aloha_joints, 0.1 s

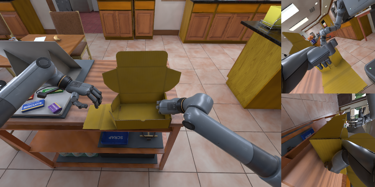R joints 13 51 -34 127 42 -52 -48, 538 -128 874, 63 -9 -77, 4 100 -8, 4, tips 16 37 122, 24 57 124, 6 58 123, -14 58 120. L joints 30 60 -20 94 122 -86 -66, 510 220 940, -13 -34 -93, 6 94 -35, 0, tips 81 -76 64, 25 -65 125, 6 -65 125, -14 -66 121. Torso joints 639. Base. Head 0 45. Camera 132 0 1397, 71 0 -71, 0 -100 0
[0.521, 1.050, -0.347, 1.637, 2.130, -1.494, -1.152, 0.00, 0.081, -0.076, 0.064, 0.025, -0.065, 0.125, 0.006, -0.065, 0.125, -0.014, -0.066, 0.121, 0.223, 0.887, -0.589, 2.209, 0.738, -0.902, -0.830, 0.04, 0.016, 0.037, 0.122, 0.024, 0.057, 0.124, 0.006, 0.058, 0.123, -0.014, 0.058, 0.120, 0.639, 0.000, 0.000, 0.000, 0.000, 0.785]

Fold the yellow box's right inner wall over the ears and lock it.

[0.428, 1.150, -0.320, 1.736, 2.030, -1.411, -1.172, 0.00, 0.081, -0.077, 0.063, 0.025, -0.065, 0.125, 0.006, -0.065, 0.125, -0.014, -0.065, 0.121, 0.196, 0.877, -0.589, 2.229, 0.684, -0.918, -0.781, 0.00, 0.020, 0.058, 0.114, 0.023, 0.045, 0.119, 0.006, 0.054, 0.121, -0.014, 0.056, 0.119, 0.639, 0.000, 0.000, 0.001, -0.001, 0.785]
